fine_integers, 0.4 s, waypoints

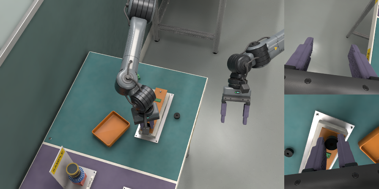R 659 -235 77, 0 0 -100, 37 -93 0, 24. L 623 87 124, 75 1 -66, 1 -100 0, 68. Base. Camera 1259 -64 1302, -51 -15 -85, -15 98 -8
65884,-23527,7720,30808,5979,-1,2429,62251,8748,12442,-28533,-137,-13000,6800,0,0,0

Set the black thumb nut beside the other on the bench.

65613,-22642,9869,31002,5025,-17,1433,62230,8739,12430,-28536,-136,-12995,6800,0,-14,1
